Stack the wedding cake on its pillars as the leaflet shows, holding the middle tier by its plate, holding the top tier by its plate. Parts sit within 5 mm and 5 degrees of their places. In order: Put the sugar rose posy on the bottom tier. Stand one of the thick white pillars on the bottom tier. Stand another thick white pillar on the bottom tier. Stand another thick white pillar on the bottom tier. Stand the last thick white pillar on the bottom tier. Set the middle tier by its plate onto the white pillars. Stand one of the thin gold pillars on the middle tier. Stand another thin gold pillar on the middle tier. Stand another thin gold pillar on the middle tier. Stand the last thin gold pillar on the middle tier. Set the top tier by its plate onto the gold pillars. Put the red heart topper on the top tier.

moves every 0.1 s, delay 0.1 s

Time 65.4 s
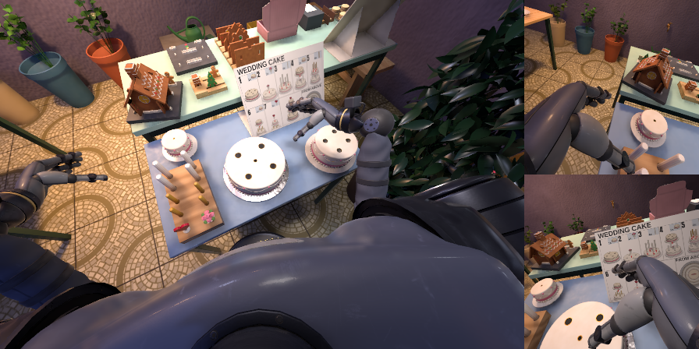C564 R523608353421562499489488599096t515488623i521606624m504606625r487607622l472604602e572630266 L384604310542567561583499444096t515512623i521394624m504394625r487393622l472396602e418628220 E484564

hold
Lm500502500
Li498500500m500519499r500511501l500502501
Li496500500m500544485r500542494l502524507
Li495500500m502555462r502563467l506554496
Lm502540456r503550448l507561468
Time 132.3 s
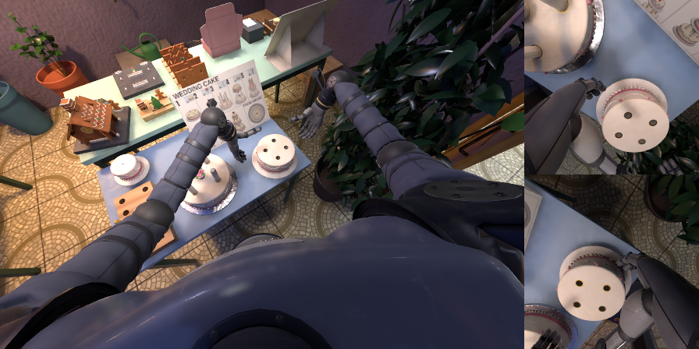C564 R532648380421548462543587522096t515472614i521621614m504622616r487623612l471618591e587601314 L489648362580550532546413520096t514527614i521379615m504378615r487378611l471382591e429615278 E484564

R500521504494503498500 L507520503496498496500
R500515500 L503512500
hold
R501500500500500500500 L500500500
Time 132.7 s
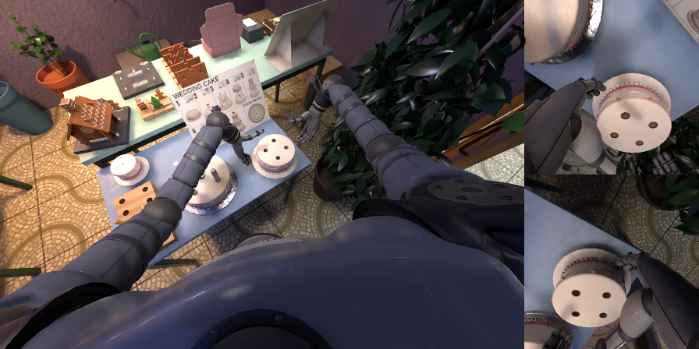C564 R533654381421547461546588513096t515472614i521621614m504622616r487623612l471618591e581600318 L492654363582547532540412526096t514527614i521379615m504378615r487378611l471382591e434615279 E484564

hold
hold
hold
hold
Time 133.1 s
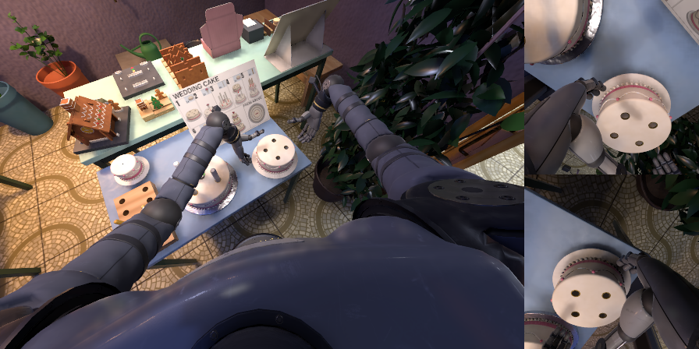C564 R533655381421547461546588513096t515472614i521621614m504622616r487623612l471618591e581600319 L492655363582547532540412525096t514527614i521379615m504378615r487378611l471382591e434615279 E484564

R499512499 L501511499
R498524499 L502524500e501500499
R498532498 L502532500e497498502
R499532499500501499500 L501532501e498497503
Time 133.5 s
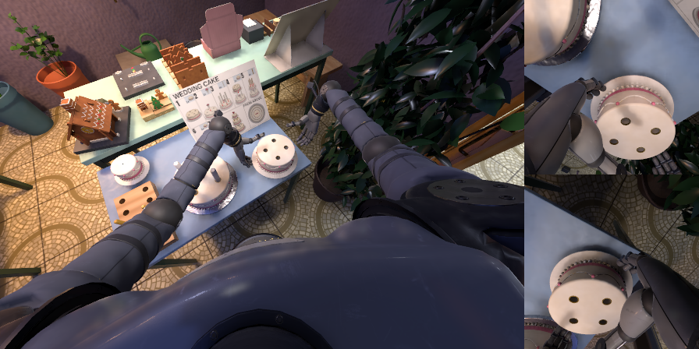C564 R532661381421547461545588513096t515472614i521621614m504622616r487623612l471618591e578602319 L493661363582547532540412525096t514527614i521379615m504378615r487378611l471382591e434615279 E484564

R498528499 L500528500e499497504
R499521500 L501522500e499497504
R499519499 L500518500e501497504
R499517499 L501516500e502497504
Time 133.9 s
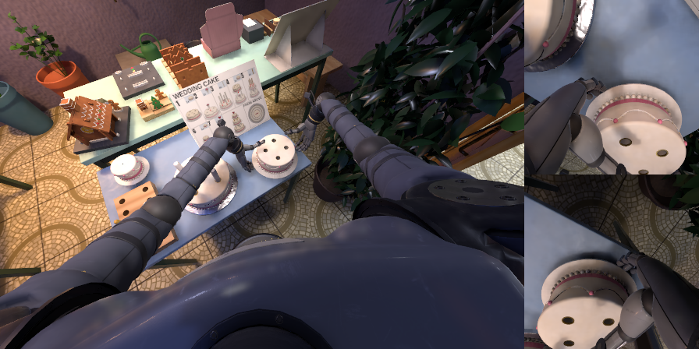C564 R532672381421547461546588512096t515472614i521621614m504622616r487623612l471618591e573603320 L493673363582547532540412525096t514527614i521379615m504378615r487378611l471382591e434614281 E484564

R496511499 L504511502e503496506
R494506498 L506506503e504495507
R492502496 L508502503e505494507
R491500496 L508501503e505494507
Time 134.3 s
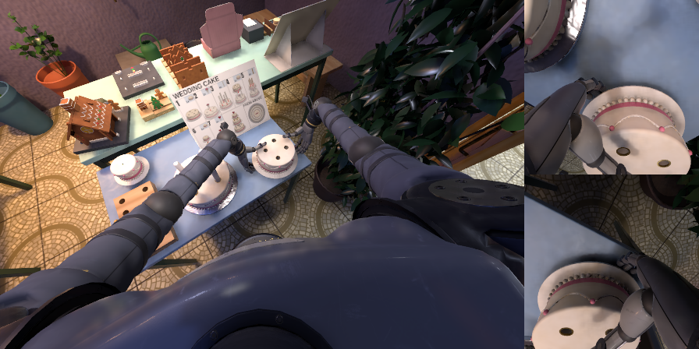C564 R530677380421547462546588512096t515472614i521621614m504622616r487623612l471618591e570604320 L495677364582547532540412525096t514527614i521379615m504378615r487378611l471382591e435612283 E484564

R491500496 L509500503e505495507
R492501497 L508500503e505495506
R495500498 L506500502
Li501501500
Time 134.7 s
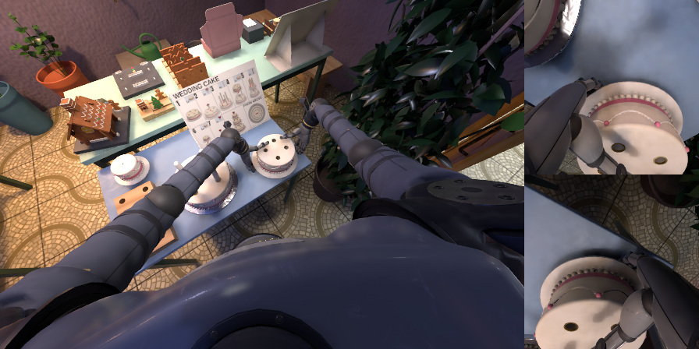C564 R527677379421548462547587513096t515472614i521622613m504622616r487624611l471618591e570605319 L497677366582548532541413526096t514527614i520377614m504378615r487376611l471382591e437610286 E484564

Rr500498501
Rr500497501 Lr500502502
Ri500498502 Li501502502r500503502
R498497499r500497501 L503496501
R498493499i500497502r500496502 L503492501i501503502e494498501
